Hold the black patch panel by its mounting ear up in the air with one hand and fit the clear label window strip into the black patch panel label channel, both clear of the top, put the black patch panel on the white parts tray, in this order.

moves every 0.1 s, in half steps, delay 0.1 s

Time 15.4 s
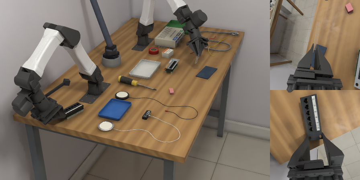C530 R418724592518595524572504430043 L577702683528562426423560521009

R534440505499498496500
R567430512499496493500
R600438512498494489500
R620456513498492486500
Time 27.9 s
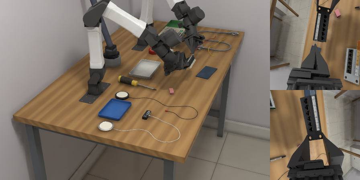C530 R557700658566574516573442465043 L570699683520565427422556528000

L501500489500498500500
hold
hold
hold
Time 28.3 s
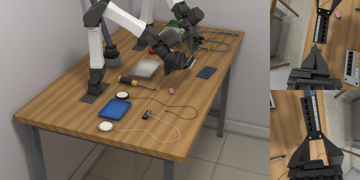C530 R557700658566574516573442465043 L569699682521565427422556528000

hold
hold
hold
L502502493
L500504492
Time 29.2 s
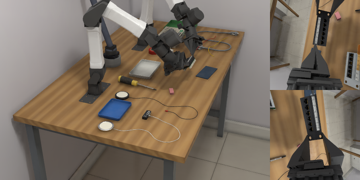C530 R557700658566574516573442465043 L569699680521565427422556528000

hold
hold
hold
L502502496
hold
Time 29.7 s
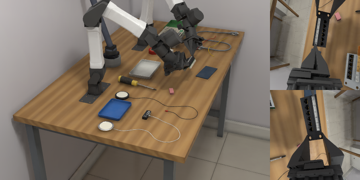C530 R557700658566574515573442465043 L569699679521565427422556528000

hold
hold
L505500514
L511496536
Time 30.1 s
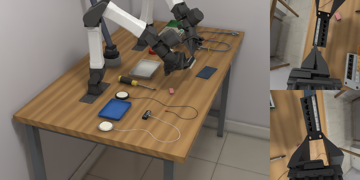C530 R557700658566574515573442465043 L569699680521565427422556527000

L514492563
R508480512 L518488583500500500540
R499482517504492496500 L522488593500500500540
R486486523506490500500 L522490593500500500540
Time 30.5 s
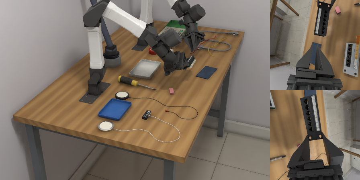C530 R556700659565574517574442466043 L573697695522565427422556527036

R471490531507490507500 L521492592500502500524
R458490538508488512500 L519492593
R444498545509484516500 L521490595
R432504550510482520500 L522490593
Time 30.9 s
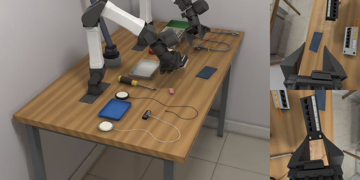C530 R548702665554581524583453469043 L579695713521565427422556528060

R426508556510482523500 L517492576
R426508558509482525500 L513492556499500501500
R425508557510480526500 L508490530
R423508556510480526500 L504490513
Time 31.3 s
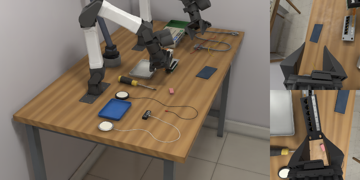C530 R532706675534588533593472478043 L581695725520566427421555528060

R422506554509482527500
R424504553510482526500
R433504545510484523500
R443504538509486519500
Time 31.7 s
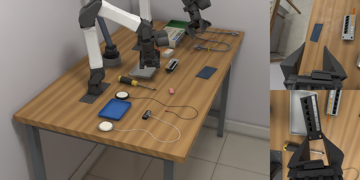C530 R517709684512591539599492488043 L581695725520566427421555528060

R456500532508490515500
R466498525508492512500
R481496517
hold
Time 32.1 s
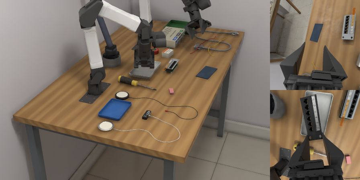C530 R511710688503591541600500493043 L581695725520566427421555528060

hold
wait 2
R500502508503500500500
R505514512501504499500
R509528513503506497500
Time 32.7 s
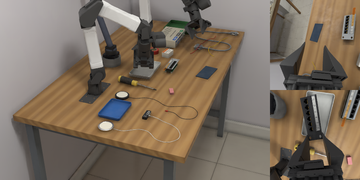C530 R511711689503591541600500493043 L581695725520566427421555528060

R511538512503506497500
R509540510
R505536509503502497500
R504530507503500497500
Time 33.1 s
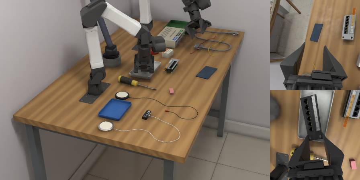C530 R512719690505592540599499489043 L581695725520565427421555528060

R503524506
R503518506
R500516506
hold
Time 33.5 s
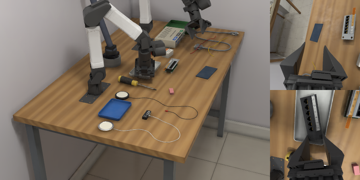C530 R513723691507591541599497489043 L581695725520565427421555528060

hold
hold
R493516498498500504521
hold
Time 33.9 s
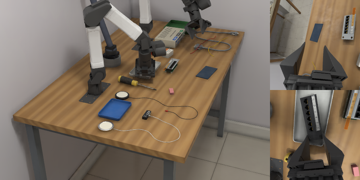C530 R513723691507591542599497489057 L581695725521565427421555528060

hold
hold
R496494496
R496476490
R497446481
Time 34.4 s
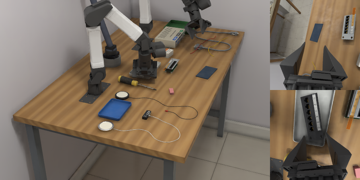C530 R512723690505591541599499489064 L581695725521565427421555528060

R505416466
R504400451
R502402442
R499418445
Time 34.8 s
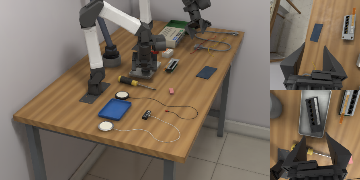C530 R513707682506591541599498489064 L581695725521565427421555528060

R500432455
R500452470
R501474489
R500490497
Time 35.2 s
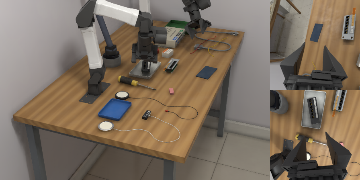C530 R513696675506591541599499490064 L581695725521565427421555528060

hold
hold
hold
hold
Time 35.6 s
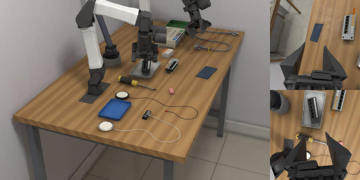C530 R513696674506591541599498490064 L581695725521565427421555528060

hold
hold
hold
hold
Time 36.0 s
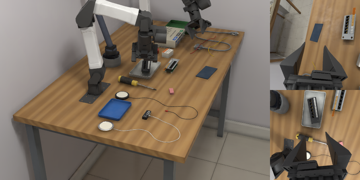C530 R513696674506591541599498490064 L581695725521565427421555528060

done
